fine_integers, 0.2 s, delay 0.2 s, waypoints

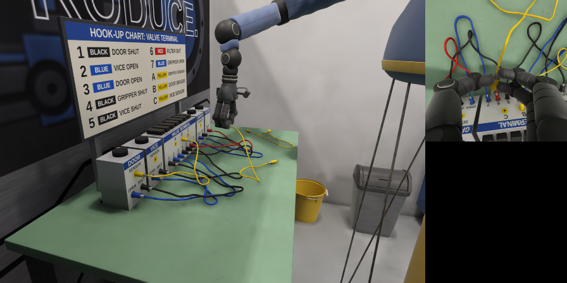R 587 -411 990, 6 2 -100, 51 86 5, 4, tips 0 -15 158, 15 12 160, -15 11 160. Base. Camera 673 595 1287, -3 -94 -33, -100 3 0
58656,-41148,98971,8231,29752,591,357,0,-1460,15801,1517,1198,15975,-1517,1096,16045,0,0,0

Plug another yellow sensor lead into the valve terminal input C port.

67434,-43320,96268,4278,30567,872,0,0,625,14406,1517,-571,14890,-1517,-879,14856,-6,7,0
